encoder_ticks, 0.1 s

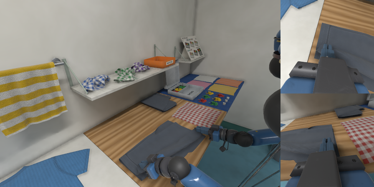R joints -38 -45 125 -83 -38 90, 359 -169 844, 98 -1 -21, 0 -100 0, 4. L joints 5 -22 128 4 -53 -5, 472 234 832, 80 0 -60, 0 -100 0, 4. Torso joints 600. Base. Camera 158 544 1408, 63 -66 -41, -74 -67 -6
1616,1539,3470,1107,1619,3072,4,2100,1798,3503,2097,1447,1988,4,600,0,0,2048

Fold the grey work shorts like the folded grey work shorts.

1707,1560,3524,1229,1694,2911,3,2098,1819,3517,2094,1426,1993,6,600,0,0,2048
